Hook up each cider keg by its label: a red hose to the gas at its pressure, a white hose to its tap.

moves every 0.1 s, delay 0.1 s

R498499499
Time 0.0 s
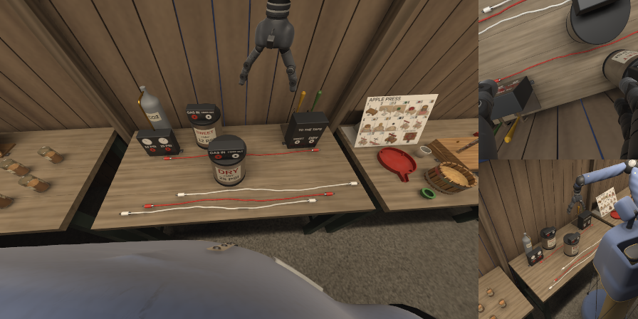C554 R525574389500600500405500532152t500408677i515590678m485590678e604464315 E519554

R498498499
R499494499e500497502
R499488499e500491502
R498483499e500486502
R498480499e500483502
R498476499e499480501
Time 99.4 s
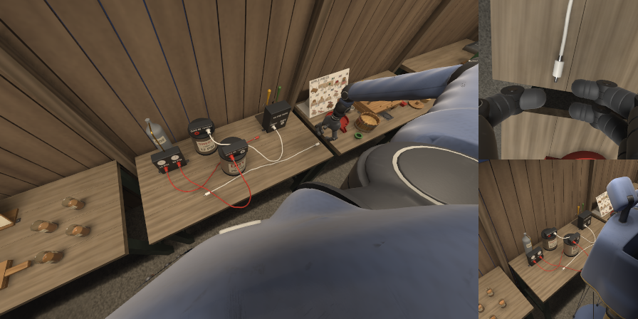C559 R647720432503600502445500584027t500474659i515524660m485524660e658561347 E474558

R497504497
R494512496500502499500
R491525493501504499500
R488537491501506498500e481518520
R489540492
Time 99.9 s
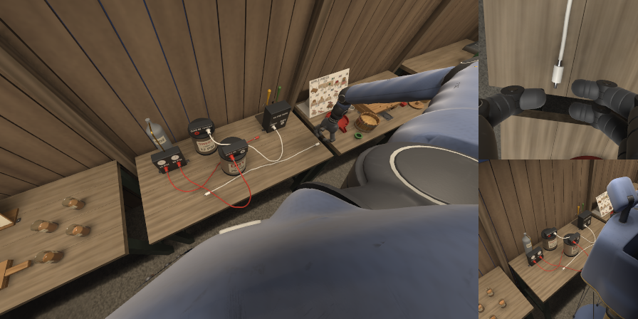C559 R645726431504600502448500585027t500474659i515524660m485524660e656564349 E474558

R493534496501502499500
R499526496
R500517498
R500507498
hold
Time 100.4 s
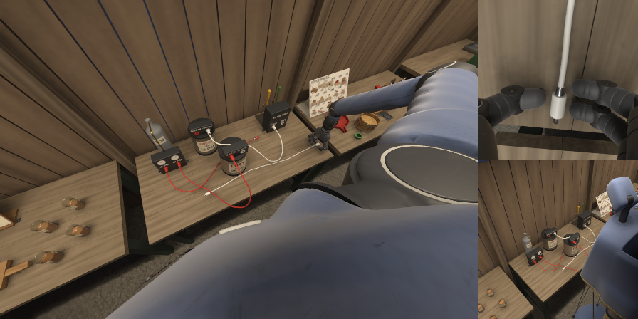C559 R642743429505600502451500587027t500474658i515524659m485524660e648572356 E474558

R499502498
hold
Ri500501502
Rt500504501i500497502m500495501
R499500498
Rm500495500
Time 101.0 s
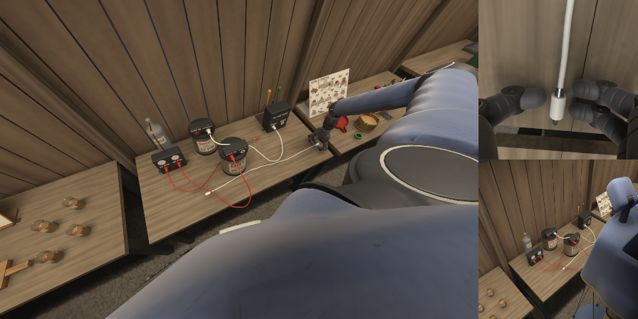C559 R643743430505600503452500587022t500477658i515522659m485521660e649572356 E474558

R500500498t500503500i500496501m500495500
Rt500503500i500496501m500495500
Ri500496501m500495500
Rt500503500i500496501m500499500
Rt500498500i500496501m500501500
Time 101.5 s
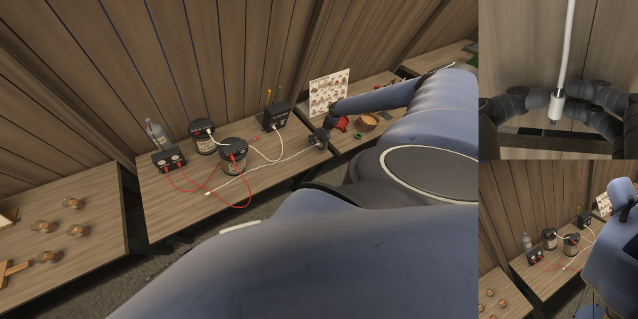C559 R643743429505600503451500587014t500480658i515517659m485516660e649572356 E474558

Ri500496501
Ri500496501
hold
Rt500501501i500501501
Rt500510496i500495497m500492496
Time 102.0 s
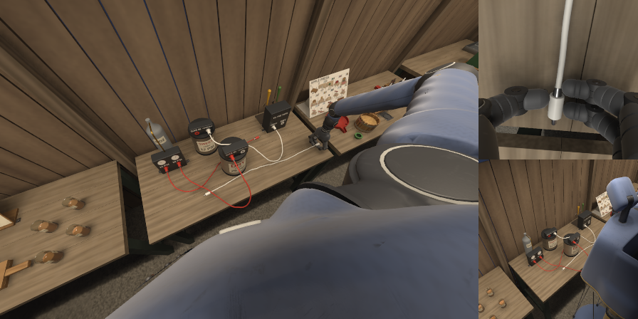C559 R642743430505600503452500587014t500479658i515513659m485517660e649572356 E474558

Rt500519490i500488493m500485492
Rt500523486i500483490m500481489
Ri500483491m500481490
hold
hold
R500492498t500521487i500482491
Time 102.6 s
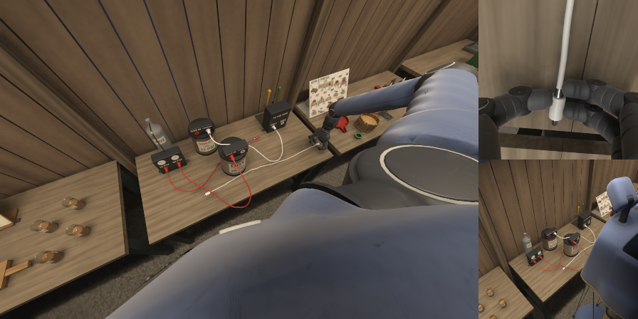C559 R642743429505600503451500587008t500483657i515513658m485515659e649572356 E474558

R499482498500499500500
R496471504500496500500
R492463511500491500500i500482490m500480489
R486467522500483500500e492491511
R480480532499476500500e478499523
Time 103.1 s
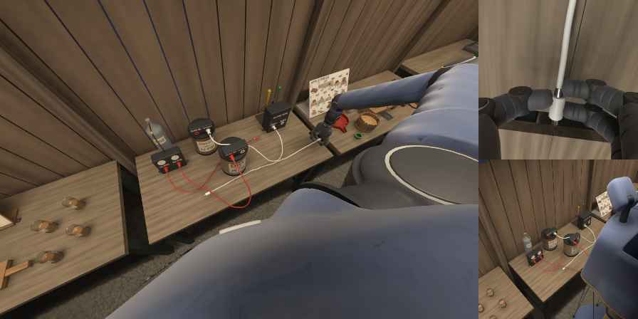C559 R639730434505600504440500580008t500483657i515513659m485515660e651566354 E474558

R476490540499472500500e468506532
R474494541499470500500e464508533
R473494537500470500500e465505530
R472493530501470500500e471508524
R470493519501470500500e479509516
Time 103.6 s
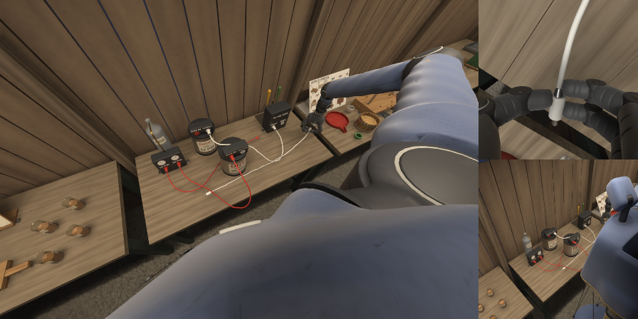C559 R626727454502600504407500538008t500483657i515513659m485515660e637567367 E474558

R467493507500470500500
R464493496500470500500
R460493487500470500500
R459495480500471500500e498501502
R459496479500470500500e498501501
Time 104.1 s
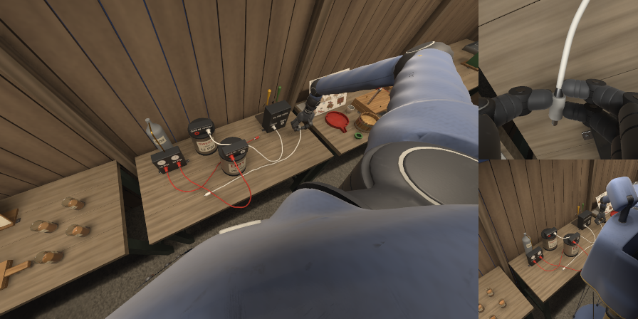C559 R606724452500600505401501483008t500483657i515513659m485515660e635565369 E474558

R461503492500474500500
R462512513500480500500
R469516524499487500500
R481513523499493500500
R492506513500497501500
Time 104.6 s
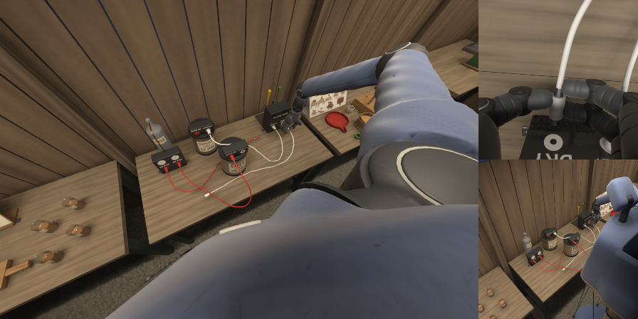C559 R590730457499600503412500453008t500483657i515513659m485515660e622570377 E474558

hold
hold
R500497498
hold
hold
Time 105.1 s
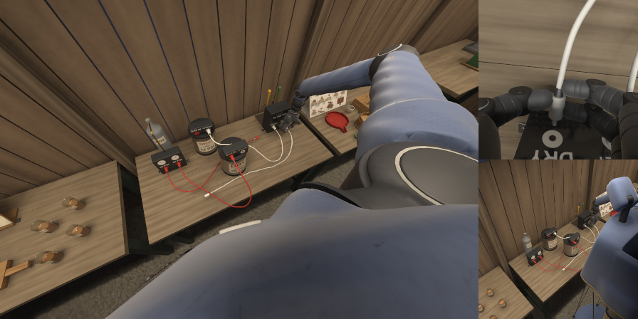C559 R589731459498600504412500452008t500483657i515513659m485515660e621571378 E474558

hold
R500498499
R500497499
hold
hold
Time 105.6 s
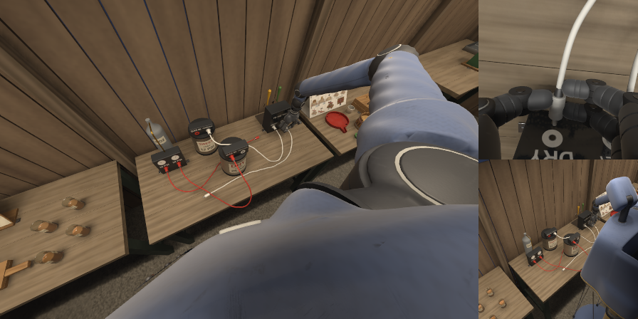C559 R589731458498600503412500452008t500483657i515513659m485515660e621571378 E474558

hold
R499497501501499499500
R498497504501498499500
R497496505501498500500
R497497505
R497497505
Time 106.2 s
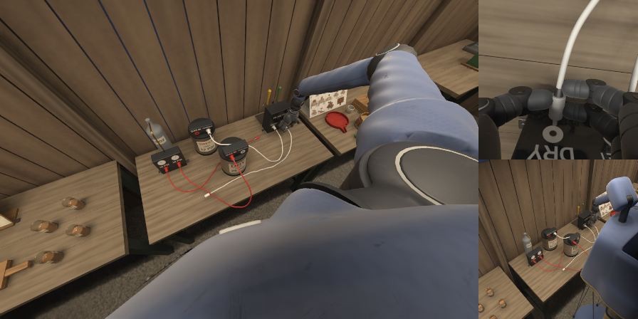C559 R589730460498600504413501450008t500483657i515513659m485515660e620570379 E474558

R497498504
R497498504
R497498505
R497497505501499500500
R496498505
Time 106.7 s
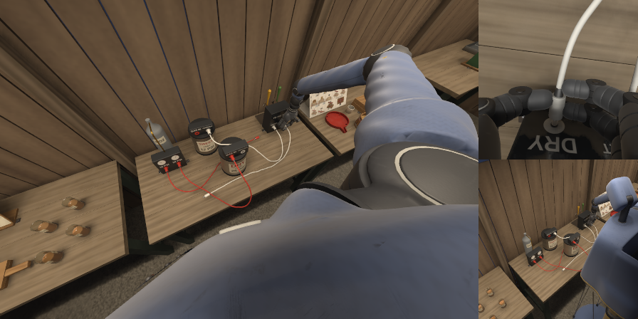C559 R587730464498600505414501450008t500483657i515513659m485515660e617571380 E474558

R493498512
R490498518
R494498509
R499497499e495501503
R501498497
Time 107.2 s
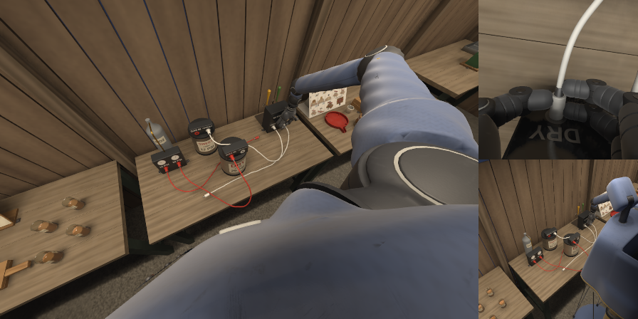C559 R585730468497600506414501449008t500483657i515513659m485516660e615573382 E474558

R500498498
hold
hold
R499497499t500519488i500484491m500482490
R500497498t500509495i500494496m500492495
Rt500496500i500507500m500504499
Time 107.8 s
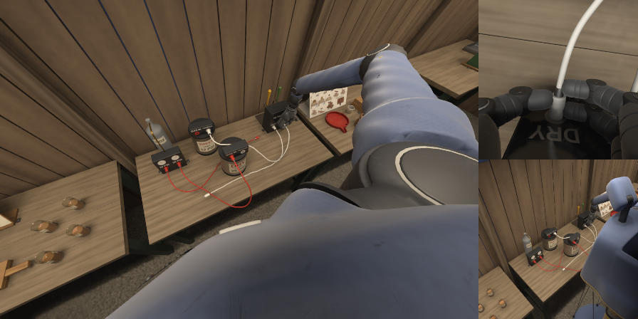C559 R586730466498600506414501449008t500483657i515513659m485515660e615571381 E474558

Rt500491501i500511501m500509500
Rt500490501i500512501m500509500
Ri500508501
R500498498t500498500i500502500m500502500
R500496497
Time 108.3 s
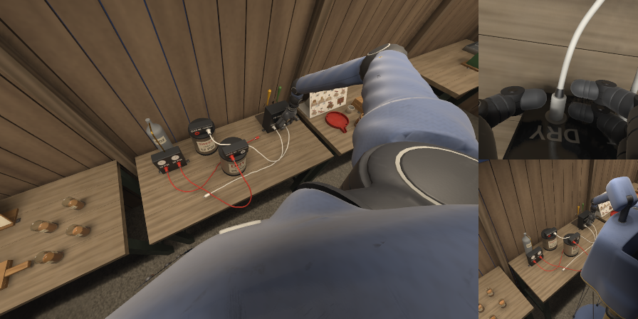C559 R586730466498600505414501449029t500473658i515525660m485525660e615571381 E474558

R502488495t500501500i500499500
R504477491
R507465479
R508456467
R494456456499498500500e535474478
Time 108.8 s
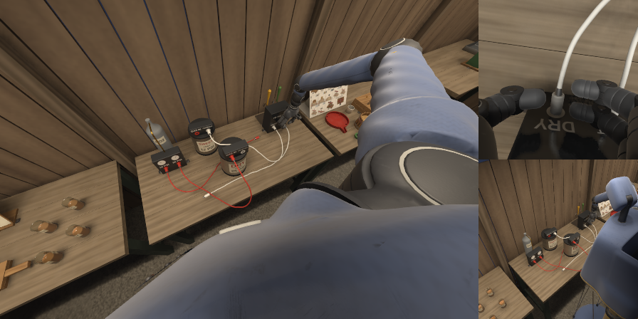C559 R588722462498600506414501449028t500474658i515524660m485525660e623565377 E474558

R475461450499496500500e526481483
R459467448499495500500e517486488
R453472449498495500500e509489493
R449473449498494500500e503491498
R450473449498494500500e501492500
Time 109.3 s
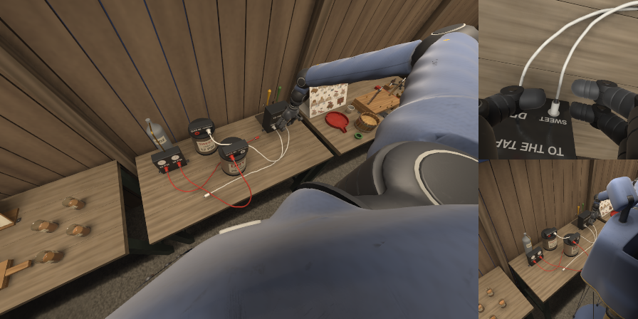C559 R572702435498600506418501443028t500474658i515524660m485525660e639554367 E474558

R451472449499494500500
R452471449499494500500
R452469448498494500500
R452469449498495500500e487492511
R453468448498495500500
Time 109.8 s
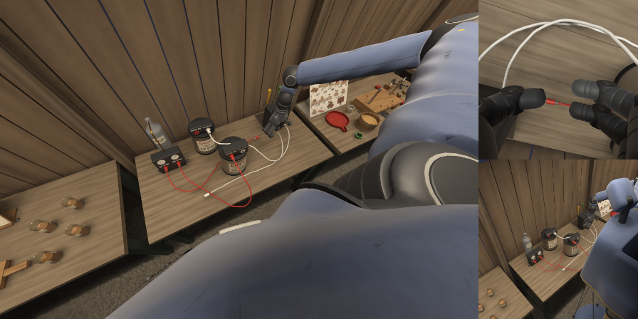C559 R550687412497600505424501435028t500474658i515524660m485525660e638549368 E474558

R454466448499494500500e483489513
R456468448499494499500e477488517
R454469449499494500500e471488520
R450480448498494500500e460491526
R447490448498494500500
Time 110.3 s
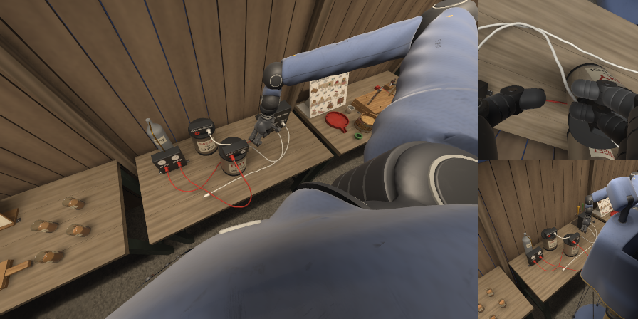C559 R527672386497600505431502428028t500474658i515524660m485525660e627544376 E474558

R445502449498494499500
R445510449499494500500e432510532
R448514451499495500500e430512528
R451515453499495500500e430514523
R452522455499494500500e429523519
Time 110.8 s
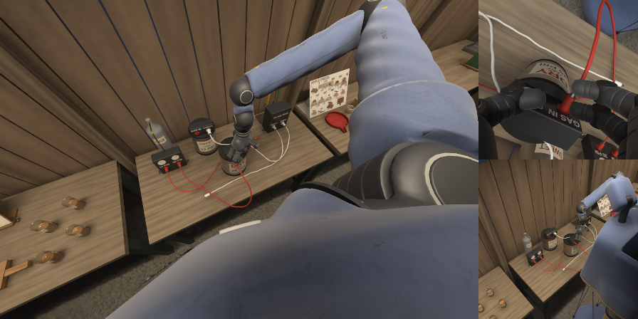C559 R497674357498600503439502421028t500474658i515524660m485525660e584547396 E474558

R452530457499494501500e429531512
R458542462499494501500e437540506
R466554468500494501500e450549501
R474561473500494501500e462553496
R480564474500495501500
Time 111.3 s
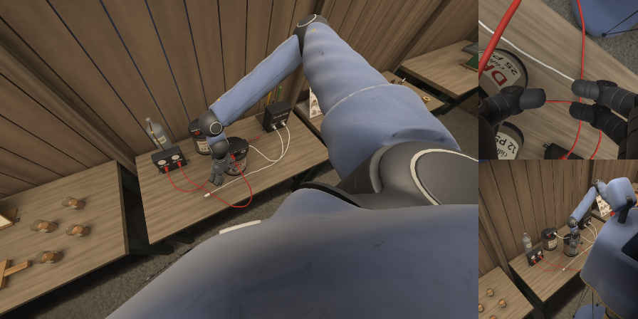C559 R477693340498600502447501415028t500474658i515524660m485525660e554562400 E474558

R484566475500496500500
R485566477500497500500e479555487
R490559483499500499500e486545487
R494551489499502499500e493537488
R498536495499503499500e500526491
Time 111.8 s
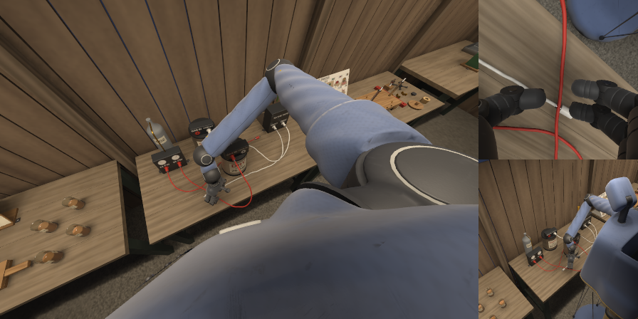C559 R468730327500600501452501412028t500474658i515524660m485525660e536594392 E474558

R501524498e504517495
R501516500e506510497
R501514500
R500512499
R500512499
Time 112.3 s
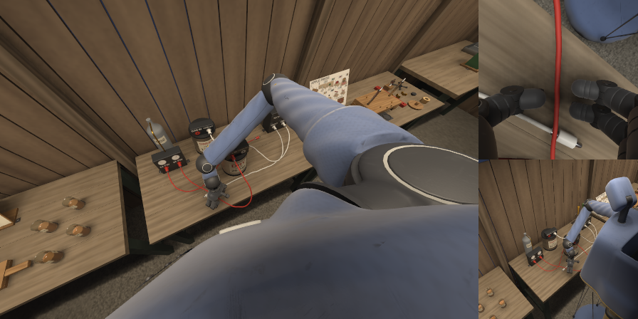C559 R468741326501600500450500413028t500474658i515524660m485525660e536600390 E474558

R499507500
Rt500499501m500501501
Rt500502500i500498500m500498500
Rt500506498i500495499m500496499
Rt500510497i500492498m500492498
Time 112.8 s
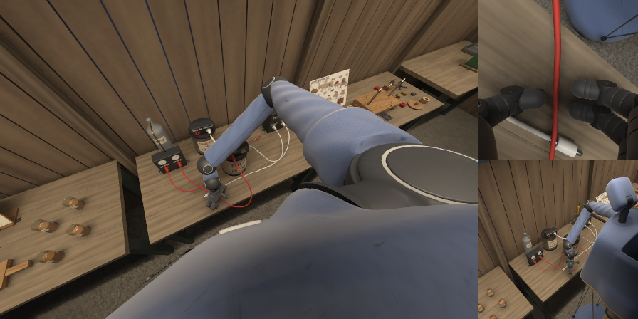C559 R468744326500600500450500413027t500474657i515524659m485524659e537602390 E474558

Rt500515493i500487495m500487495
Rt500518490i500484493m500484493
R499493498t500516492i500486494m500486494
R495482496t500513495i500488496m500488497
R488474494500501500500t500512495i500488496m500488497
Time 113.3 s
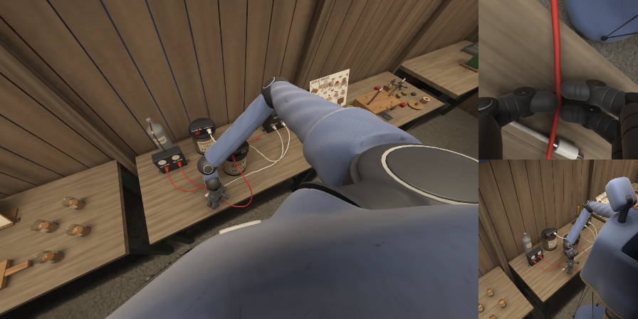C559 R468742326500600500450500413000t500490652i515511655m485512654e536601390 E474558

R481472491500502500500t500514493i500487495m500487495e481486503
R473478487500504500500t500515492i500485494m500485494e470491499
R466488483500505499500t500516491i500484493m500485493
R463495482500505499500t500516490i500484492m500484492
R464497483501504500500t500518489i500483491m500484491
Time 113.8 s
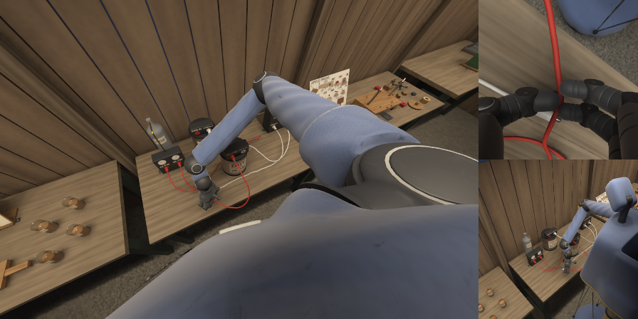C559 R457733321500600500446500416000t500490655i515510658m485510658e525598389 E474558

R465502483501504500500m500484491
R467508484500504500500i500482490e468511486
R473512486500503500500t500518488m500483491
R481514491500502500500m500483490
R491510495i500481489
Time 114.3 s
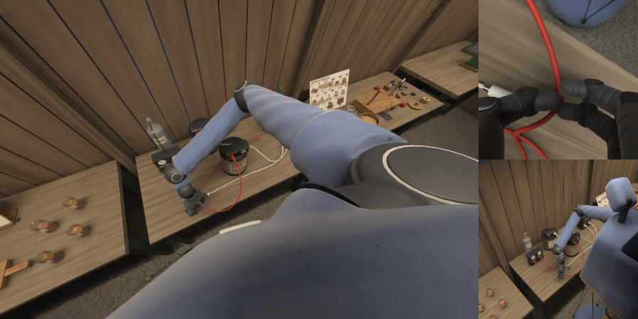C559 R439736313501600500439501420000t500491656i515510659m485509659e506605381 E474558

R497504498500501501500t500519487
hold
hold
Rt500519495i500487500m500487500
Rt500508510i500506508m500508508
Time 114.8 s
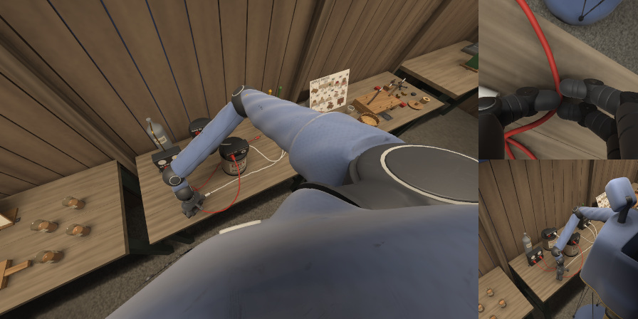C559 R437738312500600500438500421000t500491656i515510659m485509659e506606381 E474558

Rt500487511i500507507m500509508
Rt500484508i500510507m500511507
Ri500508506m500508506
Ri500507506m500507506
Ri500507506m500507506
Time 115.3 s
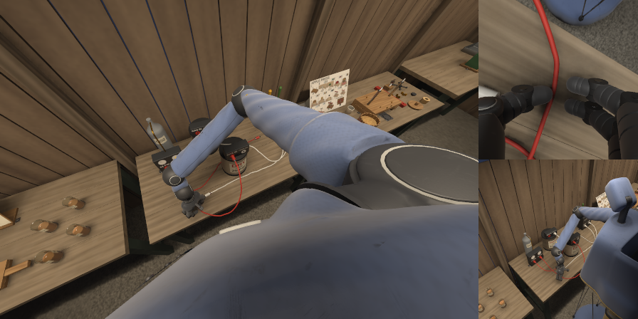C559 R437738312500600500438500421021t500478670i515522672m485522672e506606381 E474558

Rt500499501i500507505m500507505
Rt500496503m500506504
Rt500491506i500503502
Ri500505502m500504502
Ri500507502m500506502
